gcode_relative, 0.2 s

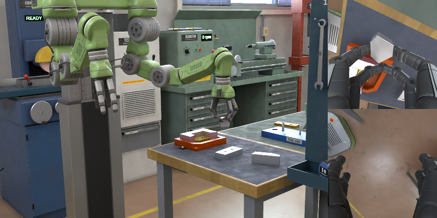R 542 -250 232, 9 6 -99, 94 -34 7, 126, tips 18 -74 147, 18 74 147, -18 74 147, -18 -74 147. L 460 333 91, 0 0 -100, 91 41 0, 32, tips 18 22 146, 18 -25 146, -18 -4 140, -18 6 141. Base. Camera 1737 -860 476, -80 56 -19, 58 82 -3

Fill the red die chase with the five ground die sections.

T2 G91 G1 X4.0 Y-16.8 Z2.8 A0.0 B0.0 C14.1 S16.6
